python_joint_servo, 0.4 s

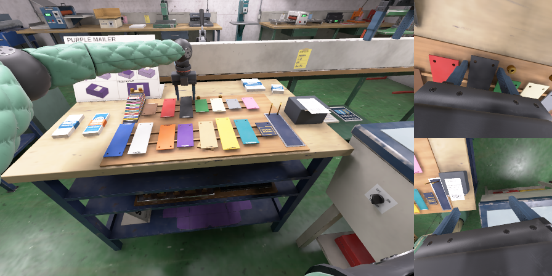R joints 1 113 14 92 114 -103 7, 600 -718 308, 0 0 -100, 0 -100 0, 110. L joints 100 12 -100 72 102 -86 51, 893 -101 26, 0 0 -100, -14 -99 0, 66. Torso joints 472. Camera 144 -26 400, 74 -18 -65, -24 -97 0
right.servo_j([0.010, 1.968, 0.246, 1.599, 1.982, -1.789, 0.123])
right.gripper.move(0.110)
left.servo_j([1.750, 0.202, -1.740, 1.263, 1.773, -1.493, 0.896])
left.gripper.move(0.066)
torso.move(0.472)

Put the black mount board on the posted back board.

left.servo_j([1.750, 0.200, -1.740, 1.260, 1.773, -1.494, 0.895])
left.gripper.move(0.054)
